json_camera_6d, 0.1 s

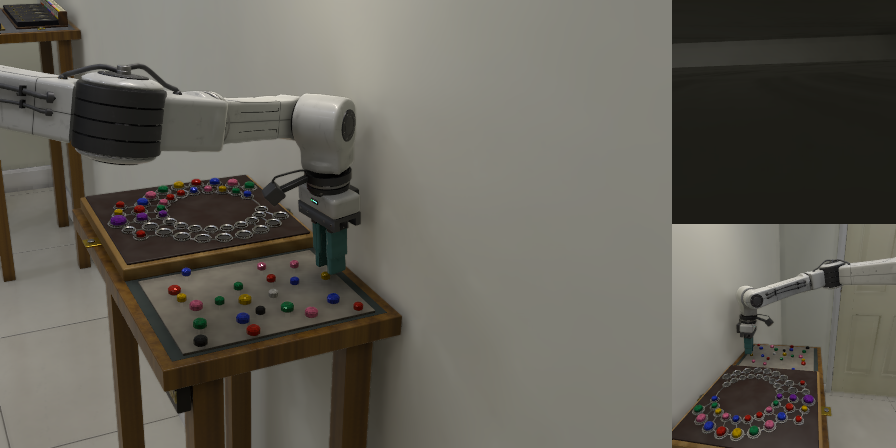R -8 58 1299, 2 90 43, 58 34 -74, 21. Base. Camera 600, 4 -92 -40
{"arm": {"position": [-0.008, 0.058, 1.299], "rotation": [0.814, -0.269, 0.515, 0.580, 0.341, -0.739], "gripper": 0.021}, "base": [0.000, 0.000, 0.000]}

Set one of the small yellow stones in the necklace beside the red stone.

{"arm": {"position": [-0.009, 0.062, 1.301], "rotation": [0.814, -0.268, 0.515, 0.580, 0.341, -0.739], "gripper": 0.021}, "base": [0.000, 0.000, 0.000]}
